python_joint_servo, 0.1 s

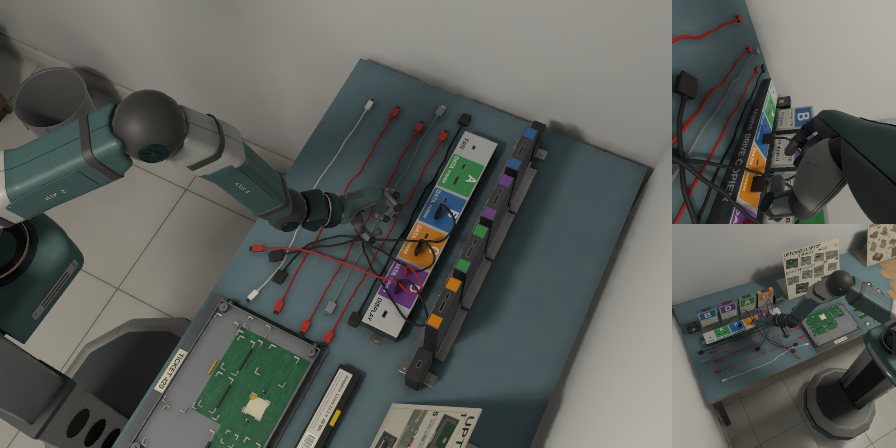R joints 47 64 98 -42 -43, 500 -484 97, 3 -63 -78, 95 -22 21, 18, tips 17 24 107, 17 70 108, 7 43 74. Torso joints 768. Base. Camera -74 -805 1431, 35 28 -89, 50 -87 -7
arm.servo_j([0.816, 1.111, 1.708, -0.730, -0.747])
arm.gripper.move(0.018)
arm.move_thumb(0.017, 0.024, 0.107)
arm.move_index(0.017, 0.070, 0.108)
arm.move_middle(0.007, 0.043, 0.074)
torso.move(0.768)
base.move(0.000, 0.000, 0.000)

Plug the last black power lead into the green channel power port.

arm.servo_j([0.822, 1.095, 1.717, -0.691, -0.600])
arm.move_index(0.017, 0.070, 0.107)
arm.move_middle(0.007, 0.044, 0.074)
